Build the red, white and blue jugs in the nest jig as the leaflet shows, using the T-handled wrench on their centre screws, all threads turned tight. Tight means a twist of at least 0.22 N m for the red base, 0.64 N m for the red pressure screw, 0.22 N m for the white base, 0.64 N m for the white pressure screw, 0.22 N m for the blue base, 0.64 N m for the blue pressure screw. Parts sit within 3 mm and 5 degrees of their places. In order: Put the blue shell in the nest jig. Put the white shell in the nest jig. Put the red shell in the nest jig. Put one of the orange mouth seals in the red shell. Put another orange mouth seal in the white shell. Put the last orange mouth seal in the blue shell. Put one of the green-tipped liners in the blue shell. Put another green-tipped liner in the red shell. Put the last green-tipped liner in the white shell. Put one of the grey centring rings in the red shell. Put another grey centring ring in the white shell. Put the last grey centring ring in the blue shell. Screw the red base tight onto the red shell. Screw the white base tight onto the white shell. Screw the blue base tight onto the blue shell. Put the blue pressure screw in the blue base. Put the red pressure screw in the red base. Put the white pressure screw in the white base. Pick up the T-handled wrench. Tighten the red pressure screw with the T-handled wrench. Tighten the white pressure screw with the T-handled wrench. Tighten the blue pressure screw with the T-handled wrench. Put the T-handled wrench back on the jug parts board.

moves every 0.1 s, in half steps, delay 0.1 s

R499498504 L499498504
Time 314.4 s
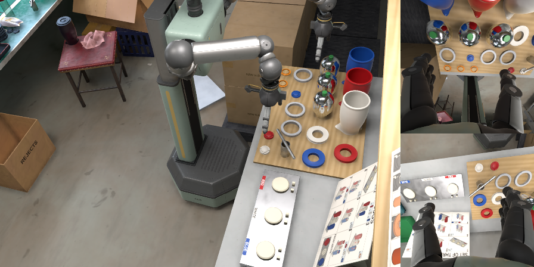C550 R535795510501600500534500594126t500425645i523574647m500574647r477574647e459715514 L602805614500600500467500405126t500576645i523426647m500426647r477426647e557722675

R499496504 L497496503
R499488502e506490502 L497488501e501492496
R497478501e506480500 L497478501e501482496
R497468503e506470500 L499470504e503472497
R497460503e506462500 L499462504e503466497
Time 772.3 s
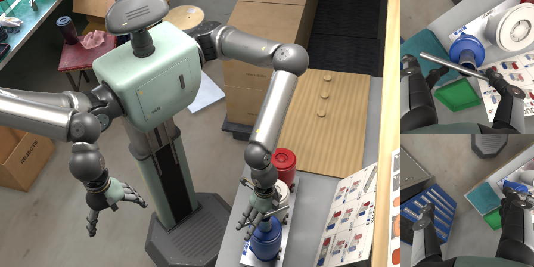C550 R419735379500600500578500562126t500425645i523574647m500574647r477574647e352655414 L520805410500600500588500547072t500546645i523404635m500456646r477397629e542693471

L499498504500620500500e474468490
L501498504502618501500
L501498504500616500500
L501498504499618502500
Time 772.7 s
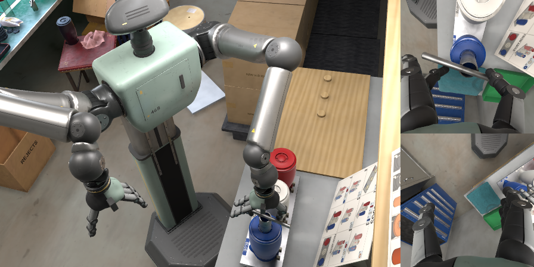C550 R419735379500600500578500562126t500425645i523574647m500574647r477574647e352655414 L520805410500600500592500460072t500546645i523404635m500457646r477397629e537687469

L501500504499616502500m500499501e483488493
L501498503500612500500e495500496
L501498504500592500500e510516501
L499500502500564500500e522528505
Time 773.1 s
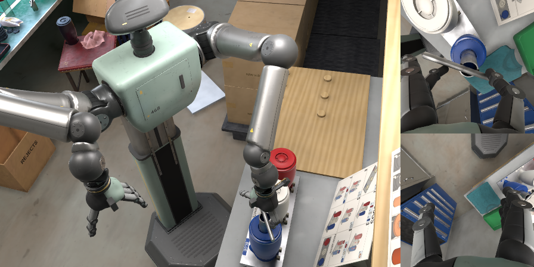C550 R419735379500600500578500562126t500425645i523574647m500574647r477574647e352655414 L521805410500600500536500407073t500546645i523404635m500455647r477397629e536686469

L497498501498516499500m500501500e531540508
L499494504500468500500
L501488504500424500500
L499480502500396500500
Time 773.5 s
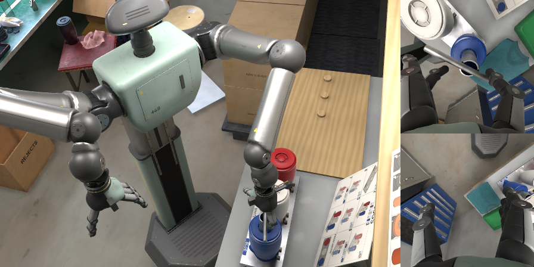C550 R419735379500600500578500562126t500425645i523574647m500574647r477574647e352655414 L520804410500600500551500414072t500546645i523404635m500456647r477397629e542692471

L499478502500384500500
L501480503500382500500
L501488503500380500500e510524501
L501494504500382500500e504514499
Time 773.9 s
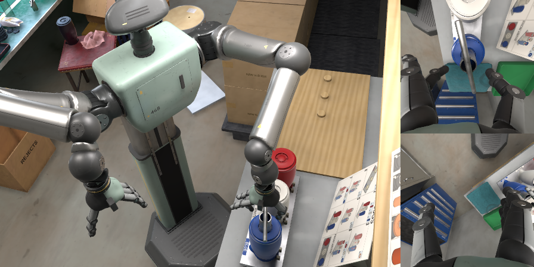C550 R419735379500600500578500562126t500425645i523574647m500574647r477574647e352655414 L520800410500600500599500485072t500546645i523404635m500456647r477397629e546697473

L501498504501382498500
L499498502500382500500
L499498502500382500500e508528501
L501498504500382500500e501508498
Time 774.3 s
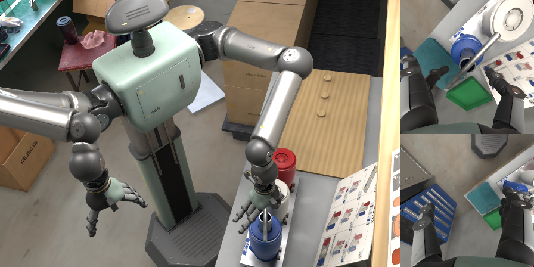C550 R419735379500600500578500562126t500425645i523574647m500574647r477574647e352655414 L520800410500600500574500567072t500546645i523404635m500456647r477397629e548702473

L501498504500382500500e499504497
L499500504500380500500e497500497
L499508504500382500500
L499516502500384500500e501522496
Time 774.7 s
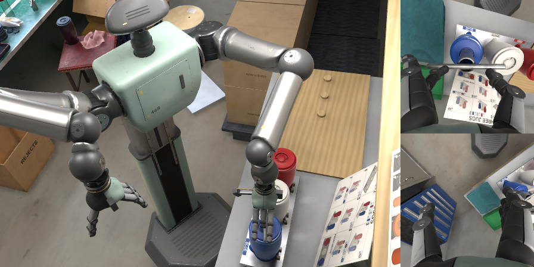C550 R419735379500600500578500562126t500425645i523574647m500574647r477574647e352655414 L520801410500600500495500600072t500546645i523404635m500456647r477397629e548703473

L501522503500404500500e497510495
L501518504500432500500e495504494
L499510504498462499500
hold
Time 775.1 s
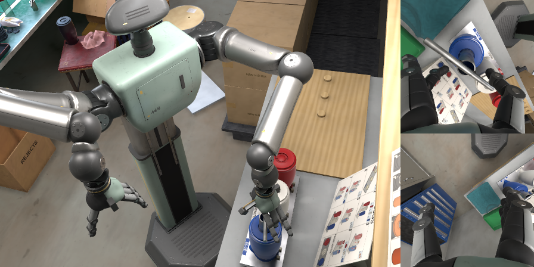C550 R419735379500600500578500562126t500425645i523574647m500574647r477574647e352655414 L520805410500600500444500583072t500546645i523404635m500456647r477397629e548705473

hold
hold
L501498503500518500500
L501500503500540500500
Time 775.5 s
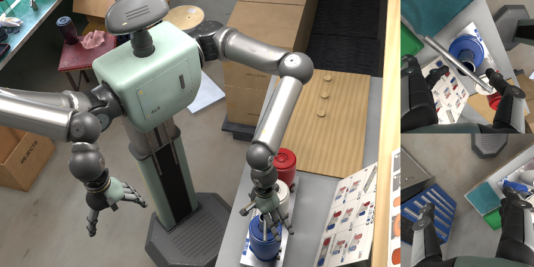C550 R419735379500600500578500562126t500425645i523574647m500574647r477574647e352655414 L520805410500600500448500585072t500546645i523404635m500456647r477397629e548705473

L501500504500570500500
L499498504500594500500e489476494
L501498504500606500500
L499498504500610500500
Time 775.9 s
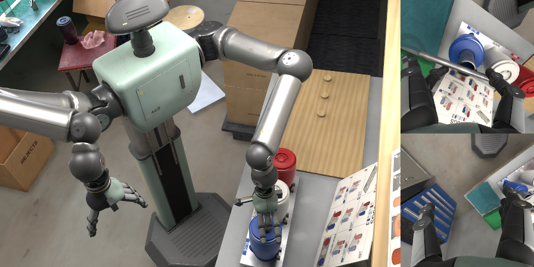C550 R419735379500600500578500562126t500425645i523574647m500574647r477574647e352655414 L520805410500600500509500600072t500546645i523404635m500456647r477397629e546701472

L499500504500612500500e483472493
L499500504500612500500m500500499
L501498504500612500500
L501498504500610500500e480470491
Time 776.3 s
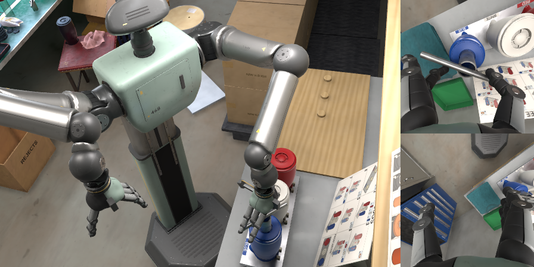C550 R419735379500600500578500562126t500425645i523574647m500574647r477574647e352655414 L520805410500600500580500560072t500546645i523404635m500456646r477397629e543695471

L501498504500612500500e486486491
L501498504500612500500
L501500504500610500500e497502497
L501500504500610500500e501506498
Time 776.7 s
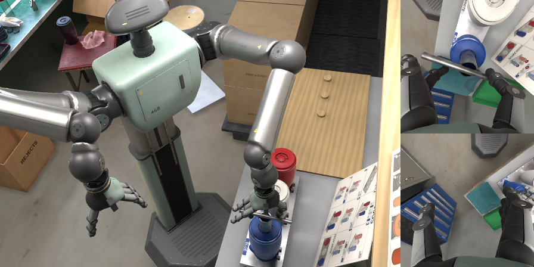C550 R419735379500600500578500562126t500425645i523574647m500574647r477574647e352655414 L520805410500600500598500480072t500546645i523404635m500456646r477397629e541692470

L501500504500612500500m500500501e501506498
L501498504500612500500e499504497
L499498504500610500500e499504497
L499500502500612500500e497500497
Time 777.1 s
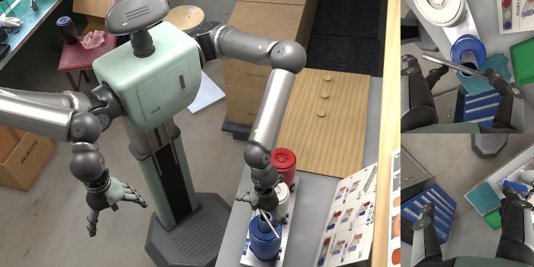C550 R419735379500600500578500562126t500425645i523574647m500574647r477574647e352655414 L520805410500600500552500414072t500546645i523404635m500456647r477397629e542692470

L499500502500614500500e499502497
L499498504500610500500
L499498504499604502500e499502497
L499498502499592502500
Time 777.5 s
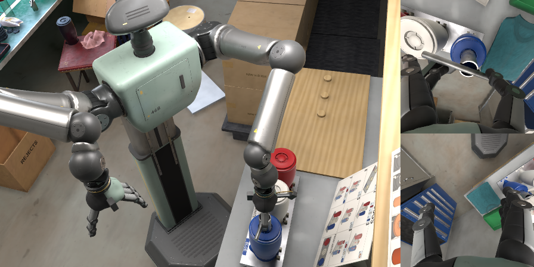C550 R419735379500600500578500562126t500425645i523574647m500574647r477574647e352655414 L520805410500600500473500404072t500546645i523404635m500456647r477397629e541691470

L501500503500572500500e503508499
L501498504500554500500
L499500504500542500500
L499498504500538500500e497500497
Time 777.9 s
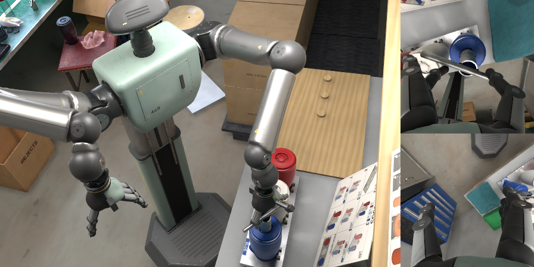C550 R419735379500600500578500562126t500425645i523574647m500574647r477574647e352655414 L521805410500600500434500425072t500546645i523404635m500456647r477397629e541691470

L498498506500538500500e504512499
L499500504500538500500
L501500504500538500500m500501499
L499500504500538500500t500499500
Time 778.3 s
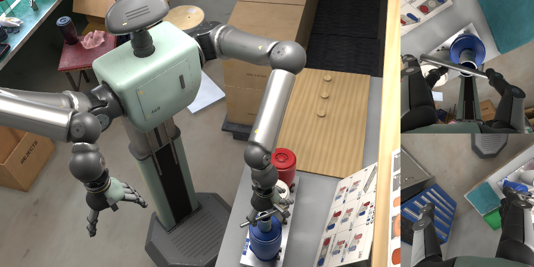C550 R419735379500600500578500562126t500425645i523574647m500574647r477574647e352655414 L521805410500600500416500445073t500546645i523404635m500455647r477397629e541692470

L498500506500530500500
L499498504500500500500m500502500
L501498503
Lm500503500
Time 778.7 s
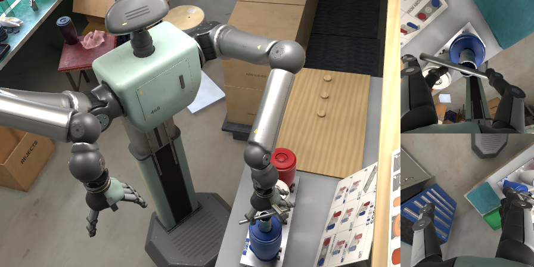C550 R419735379500600500578500562126t500425645i523574647m500574647r477574647e352655414 L520805410500600501414500450073t500546645i523404635m500455646r477397629e541692470

hold
hold
L499498504500500500500
L499498504500490500500
L501500504498478499500
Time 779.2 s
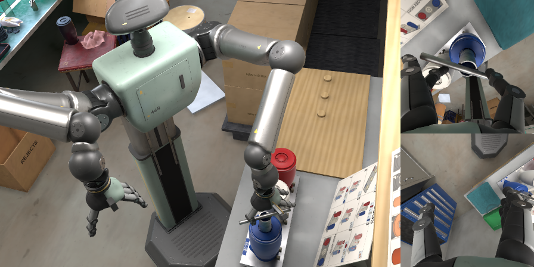C550 R419735379500600500578500562126t500425645i523574647m500574647r477574647e352655414 L520805410500600501414500449072t500545645i523404635m500456646r477397629e541692470

L501506504498466499500
L501512504500458500500m500499500
L501516504500456500500
L501520504500458500500t500501500
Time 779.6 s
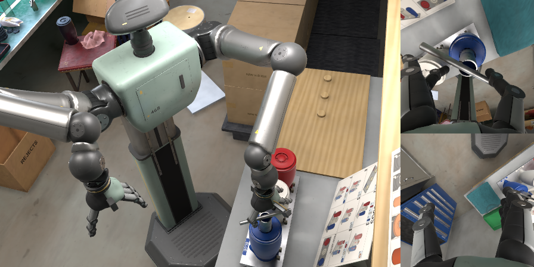C550 R419735379500600500578500562126t500425645i523574647m500574647r477574647e352655414 L520807410500600500430500428071t500545645i523404635m500457646r477397629e543696470

L501514503500468500500
L501506503500478500500
hold
L501500504498496499500
